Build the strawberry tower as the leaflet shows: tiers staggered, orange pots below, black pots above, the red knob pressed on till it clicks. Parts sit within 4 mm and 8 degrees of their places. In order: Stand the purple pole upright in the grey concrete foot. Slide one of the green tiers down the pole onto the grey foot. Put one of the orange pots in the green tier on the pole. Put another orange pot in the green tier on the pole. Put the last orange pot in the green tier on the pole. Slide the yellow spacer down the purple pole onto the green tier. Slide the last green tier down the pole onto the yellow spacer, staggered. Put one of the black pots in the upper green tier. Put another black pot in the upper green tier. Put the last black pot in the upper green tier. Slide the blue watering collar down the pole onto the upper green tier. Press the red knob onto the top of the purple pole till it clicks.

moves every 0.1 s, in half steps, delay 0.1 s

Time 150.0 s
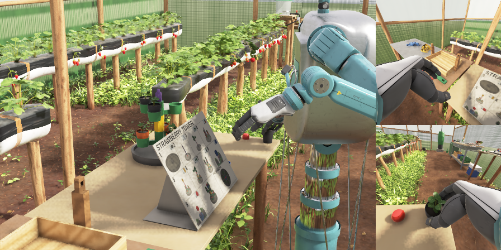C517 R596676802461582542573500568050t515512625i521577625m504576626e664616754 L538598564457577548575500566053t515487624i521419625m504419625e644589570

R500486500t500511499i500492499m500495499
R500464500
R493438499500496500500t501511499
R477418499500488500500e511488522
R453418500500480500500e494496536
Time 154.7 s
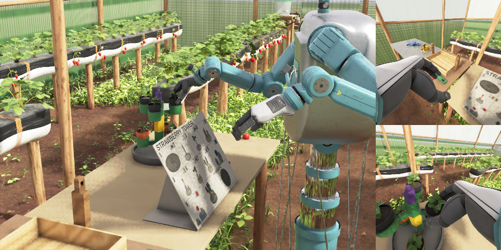C517 R488629766445581480466500594050t515511625i521577625m504575626e590614770 L538598564457577548575500566053t515487624i521419625m504419625e644589570

Rt500499500i500502500m500502500
Rt500498500i500503500m500503500
R500500500501500498500t500497500i500503500m500503500
R506490502t500493500i500509500m500511500
R518470507t500492500i500511500m500513500
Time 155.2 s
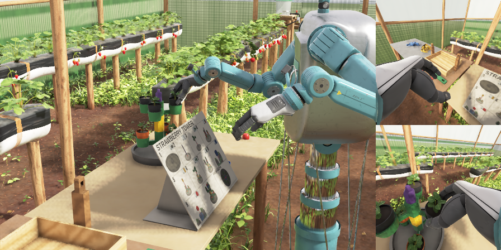C517 R488629766445581480466500594057t515508625i521581625m504579626e590614770 L538598564457577548575500566053t515487624i521419625m504419625e644589570

R535450511500498500500t500495500
R557438513500494500500e524494537
R573460508498486499500e549500548
R585506500498478499500
R588544487501472498500
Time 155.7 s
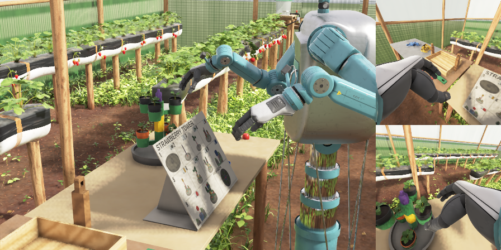C517 R502618769447581476459500591074t515502625i521591625m504591626e597614777 L538598564457577548575500566053t515487624i521419625m504419625e644589570

R584560476501470498500
R576566464500472500500
R568570455498472499500e591496518
R562570450498472499500
R558570444500470500500
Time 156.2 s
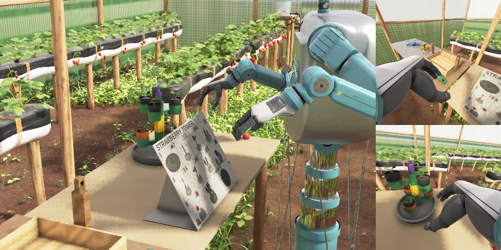C517 R523635759455582463437500577074t515502625i521591625m504591626e624616784 L538598564457576548575500566053t515487624i521419625m504419625e644589570

R552570439500470500500
R546570434500472500500
R538570428498472499500
R532568423500472497500
R525564422501472498500e500508484
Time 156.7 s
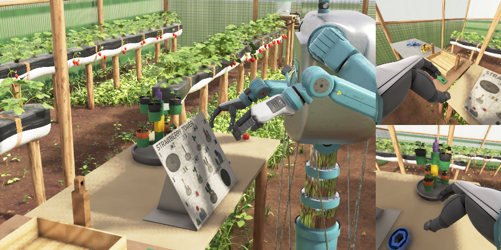C517 R537655739468582452417500555074t515502625i521591625m504591626e638616782 L538598564457577548575500566053t515487624i521419625m504419625e644589570

R518560424500474500500e490510484
R512548435500478500500
R505534453500484500500
R503518471498490499500
hold
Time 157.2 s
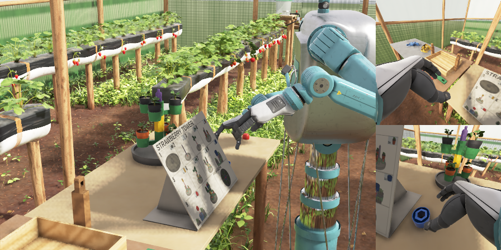C517 R540666724477582448408500540074t515502625i521591625m504591626e636619778 L538598564457577548575500566053t515487624i521419625m504419625e644589570

hold
R499500502
hold
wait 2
R495516491
R491532480502500501500
